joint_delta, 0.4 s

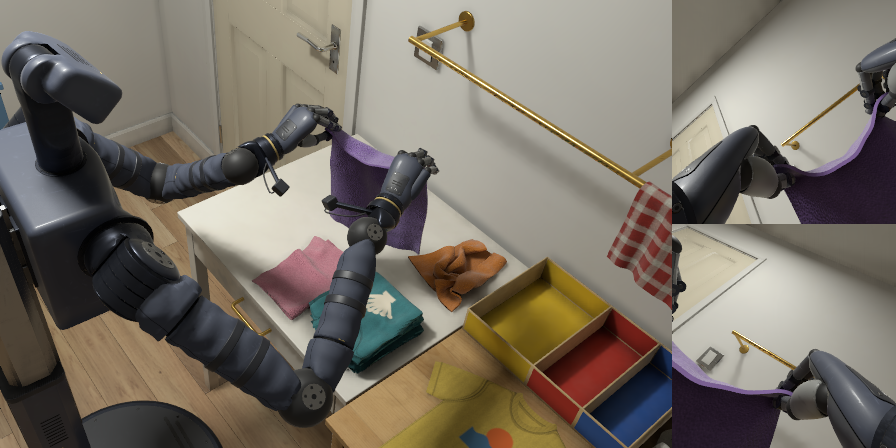R joints 40 46 -33 106 -1 -16 59, 673 -194 1210, 85 36 -39, 36 15 92, 0, tips 15 37 126, 20 50 125, 4 49 125, -12 47 122, -28 49 109. L joints 41 5 -52 113 -46 -69 52, 599 -13 1209, 92 2 -39, -39 3 -92, 0, tips 14 -36 126, 17 -50 125, 4 -50 126, -13 -47 122, -28 -49 110. Torso joints 751. Base. Camera -139 -983 2095, 45 57 -69, 82 -57 6

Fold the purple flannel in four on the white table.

R506502493502505493500500t503530487i500486493m500494497r500500500l500500500 L500501503504507497495500t504471488i502515494m501508496r500500500l500500500 B500500500
